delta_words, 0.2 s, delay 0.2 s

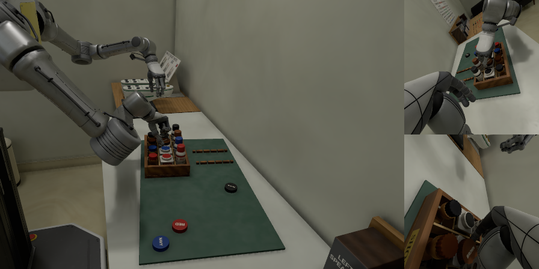R -125 551 1080, 40 91 -12, 28 0 96, 26, tips 14 21 134, 16 78 135, 7 48 68, -11 47 60. L -210 426 1370, 0 100 0, -64 0 77, 60, tips 12 -13 134, 26 -89 136, 7 -89 135, -11 -44 71. Base. Camera 636, 3 43 90, 100 -7 0

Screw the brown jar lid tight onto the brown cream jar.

R down 1 away 1 cw 14 close 14t502525494i503478494m500500500r500500500 L right 0 open 1t500500500i500500500m500500500r500500500
